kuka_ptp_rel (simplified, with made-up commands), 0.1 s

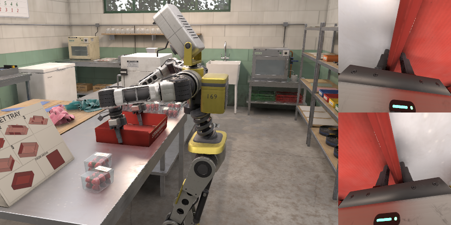R joints 98 50 -123 96 100 -71 40, 407 -282 21, -20 -2 -98, 1 -100 2, 30. L joints 83 17 -102 87 -85 80 -111, 404 37 24, -20 1 -98, 1 -100 -1, 32. Torso joints 440. Base. Camera -241 1460 586, 25 -93 -26, -96 -26 0

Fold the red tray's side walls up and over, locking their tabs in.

R: PTP_REL {A1 0.16, A2 0.56, A3 -0.11, A4 -0.03, A5 -0.37, A6 -0.34, A7 -0.38}
R: GRIP(34.3)
L: PTP_REL {A1 0.18, A2 0.81, A3 -0.09, A4 0.60, A5 0.05, A6 0.29, A7 -0.19}
L: GRIP(30.3)
